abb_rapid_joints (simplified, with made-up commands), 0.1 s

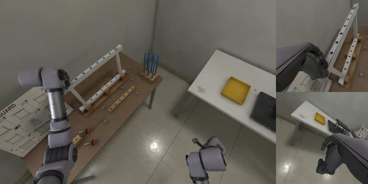R joints -29 5 131 -30 -86 66, 261 -379 205, 0 0 -100, 42 -91 0, 17, tips 15 24 109, 23 69 110, 5 44 74, -11 40 66, -27 37 60. L joints 39 9 87 4 -88 8, 649 346 364, 1 -2 -100, -99 -17 -1, 41, tips 15 -18 124, 23 -75 126, 5 -75 125, -11 -40 66, -27 -38 59. Torso joints 546. Base. Head -6 60. Camera 226 -7 923, 50 -6 -87, -11 -99 0
T_ROB_R: MoveAbsJ [-29.3,5.3,130.6,-29.5,-86.5,66.3], v10, fine, tool0;
T_ROB_R: g_MoveTo 17.0;
T_ROB_R: Set_thumb [15.2,24.1,108.5];
T_ROB_R: Set_index [22.9,68.6,109.7];
T_ROB_R: Set_middle [5.0,43.6,73.9];
T_ROB_R: Set_ring [-11.3,40.0,66.1];
T_ROB_R: Set_little [-27.0,37.4,59.7];
T_ROB_L: MoveAbsJ [38.5,9.0,86.5,4.1,-88.0,7.9], v10, fine, tool0;
T_ROB_L: g_MoveTo 41.1;
T_ROB_L: Set_thumb [15.1,-18.4,124.4];
T_ROB_L: Set_index [23.0,-74.6,125.7];
T_ROB_L: Set_middle [5.0,-74.5,125.5];
T_ROB_L: Set_ring [-11.3,-40.0,65.6];
T_ROB_L: Set_little [-27.1,-37.8,58.9];
Set_torso [546.1];
Set_base [0.0,0.0,0.0];
Set_head [-6.4,59.9];

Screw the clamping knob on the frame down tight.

T_ROB_R: MoveAbsJ [-29.2,5.3,130.6,-29.4,-86.5,66.3], v10, fine, tool0;
T_ROB_R: g_MoveTo 17.2;
T_ROB_R: Set_thumb [15.1,24.2,108.5];
T_ROB_R: Set_index [23.0,67.9,109.6];
T_ROB_R: Set_middle [5.0,44.0,74.2];
T_ROB_R: Set_ring [-11.3,39.9,66.2];
T_ROB_L: MoveAbsJ [40.8,1.9,80.1,-19.0,-89.6,31.7], v1000, fine, tool0;
T_ROB_L: Set_thumb [15.1,-18.6,124.4];
T_ROB_L: Set_index [23.0,-74.4,125.7];
T_ROB_L: Set_middle [5.0,-74.6,125.4];
T_ROB_L: Set_ring [-11.5,-39.9,65.2];
T_ROB_L: Set_little [-27.3,-37.7,59.3];
Set_base [0.1,0.2,0.0];
